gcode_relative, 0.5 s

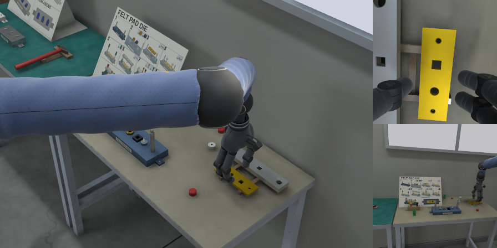R 747 -664 63, 3 -2 -100, -92 40 -4, 56, tips 0 -40 177, 15 39 178, -15 38 178. Base. Camera -421 -1036 1221, 71 33 -63, 42 -91 0

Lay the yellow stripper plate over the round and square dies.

G91 G1 X0.9 Y-0.2 Z-23.3 A0.1 B0.0 C-0.5 S55.7
